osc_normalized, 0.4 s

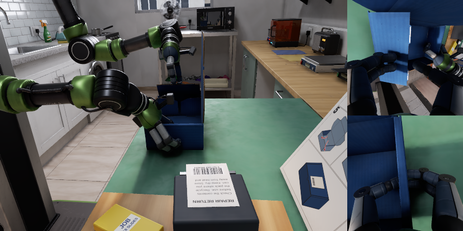R 578 -139 16, 61 1 -79, 2 -100 0, 4, tips 0 -10 125, 12 11 129, -12 11 129. L 554 61 122, 14 -49 -86, -3 -87 50, 30, tips 0 23 128, 12 -24 129, -12 -23 129. Base. Camera 655 -733 351, -13 91 -38, 99 12 -5

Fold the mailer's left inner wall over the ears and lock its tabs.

[0.000, 0.000, 0.000, 0.000, 0.000, 0.000, 1.00, 0.000, 0.000, 0.000, 0.000, 0.000, 0.000, 0.000, 0.000, 0.000, 0.004, -0.022, -0.056, 0.000, -0.017, 0.001, 0.68, 0.000, -0.026, -0.007, 0.000, 0.025, -0.007, 0.000, 0.030, -0.003, 0.000, 0.000, 0.000]
